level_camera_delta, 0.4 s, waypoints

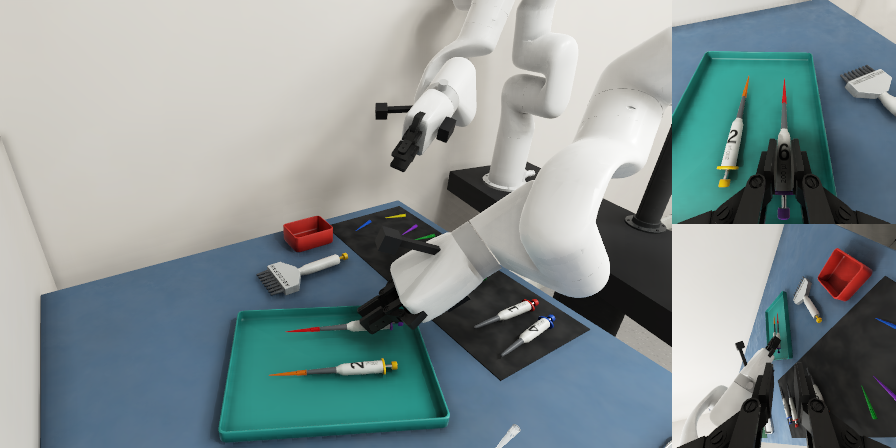R 133 290 793, -51 43 -74, 4 87 48, 22. L 66 417 485, -77 63 -6, -9 -1 100, 15. Camera 464, 1 49 87, 100 -1 0

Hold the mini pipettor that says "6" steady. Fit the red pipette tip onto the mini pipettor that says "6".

R500500500500500500500 L500515500500500501485
